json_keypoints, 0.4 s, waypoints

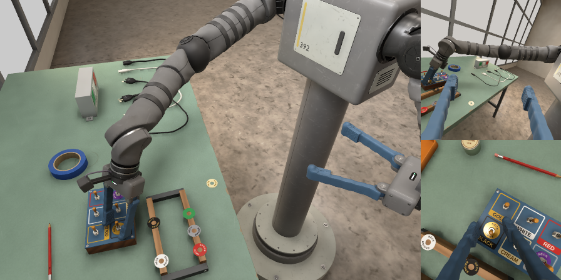R 762 12 55, 37 12 -92, 32 -95 0, 46. L 362 267 309, 23 -97 -7, -96 -24 12, 124. Camera 795 485 736, -41 -60 -69, -83 56 0
{"right": {"points": [718.2, -2.7, 165.8, 751.8, 43.1, 55.1, 772.6, -19.1, 55.1]}, "left": {"points": [334.8, 383.4, 317.3, 292.8, 249.9, 317.4, 431.7, 283.8, 300.4]}}

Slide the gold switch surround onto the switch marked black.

{"right": {"points": [700.9, -8.1, 226.7, 734.6, 37.7, 116.0, 755.5, -24.5, 116.1]}}
